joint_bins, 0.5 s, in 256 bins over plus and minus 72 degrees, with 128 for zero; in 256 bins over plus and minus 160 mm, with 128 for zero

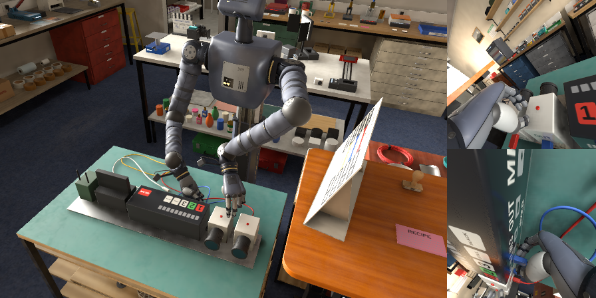R joints 20 11 -37 81 57 -50 133, 540 69 55, 37 93 0, -2 1 -100, 16, tips 9 32 124, 22 63 124, 10 64 126, -10 43 56, -22 41 51. L joints 95 22 -136 104 -144 86 -38, 565 208 120, 28 20 -94, -74 -57 -35, 15, tips 15 -32 124, 24 -62 125, 6 -62 125, -10 -40 66, -21 -40 60. Torso joints 791. Base. Camera 1264 496 979, -72 -34 -60, -45 89 4

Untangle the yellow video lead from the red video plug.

120 142 130 159 124 119 143 59 131 129 128 129 127 128 125 127 128 128 127 134 128 128 133 128 128 128 128 128 128 128 95 128 128 128 128 128 128 128 128 128 128 128 128 128 128 128 127 128 128 128
